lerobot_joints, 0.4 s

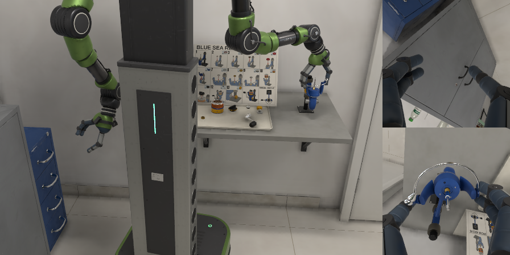R joints 42 0 92 -13 -54 -160, 401 -537 941, 0 1 -100, -52 85 1, 92, tips 0 -55 145, 12 55 146, -12 54 147. L joints -16 -46 81 5 -67 85, -82 340 784, -23 66 -71, -54 -70 -47, 72, tips 0 45 145, 12 -44 146, -12 -44 146. Torso joints 824. Base. Camera -1352 -449 1567, 86 23 -45, 26 -97 0
{"right_j1.pos": 42.2, "right_j2.pos": 0.3, "right_j3.pos": 91.6, "right_j4.pos": -12.6, "right_j5.pos": -53.9, "right_j6.pos": -159.7, "right_grip.pos": 73, "right_thumb_x.pos": 0.0, "right_thumb_y.pos": -54.9, "right_thumb_z.pos": 145.4, "right_index_x.pos": 11.5, "right_index_y.pos": 54.8, "right_index_z.pos": 146.4, "right_middle_x.pos": -11.5, "right_middle_y.pos": 53.5, "right_middle_z.pos": 146.7, "left_j1.pos": -16.1, "left_j2.pos": -45.9, "left_j3.pos": 81.3, "left_j4.pos": 5.4, "left_j5.pos": -66.7, "left_j6.pos": 85.3, "left_grip.pos": 57, "left_thumb_x.pos": 0.0, "left_thumb_y.pos": 45.3, "left_thumb_z.pos": 145.3, "left_index_x.pos": 11.5, "left_index_y.pos": -44.3, "left_index_z.pos": 146.1, "left_middle_x.pos": -11.5, "left_middle_y.pos": -43.9, "left_middle_z.pos": 146.1, "t1.pos": 823.9, "forward.pos": 0.0, "left.pos": 0.0, "turn_left.pos": 0.0}

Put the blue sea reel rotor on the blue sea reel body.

{"right_j1.pos": 42.1, "right_j2.pos": 0.3, "right_j3.pos": 91.3, "right_j4.pos": -12.6, "right_j5.pos": -53.6, "right_j6.pos": -159.6, "right_grip.pos": 77, "right_thumb_x.pos": 0.0, "right_thumb_y.pos": -58.4, "right_thumb_z.pos": 145.1, "right_index_x.pos": 11.5, "right_index_y.pos": 58.6, "right_index_z.pos": 146.3, "right_middle_x.pos": -11.5, "right_middle_y.pos": 56.4, "right_middle_z.pos": 146.7, "left_j1.pos": -16.0, "left_j2.pos": -45.9, "left_j3.pos": 81.3, "left_j4.pos": 5.4, "left_j5.pos": -66.7, "left_j6.pos": 85.3, "left_grip.pos": 58, "left_thumb_x.pos": 0.0, "left_thumb_y.pos": 45.6, "left_thumb_z.pos": 145.3, "left_index_x.pos": 11.5, "left_index_y.pos": -44.6, "left_index_z.pos": 146.2, "left_middle_x.pos": -11.5, "left_middle_y.pos": -44.2, "left_middle_z.pos": 146.1, "t1.pos": 823.9, "forward.pos": 0.0, "left.pos": 0.0, "turn_left.pos": 0.0}
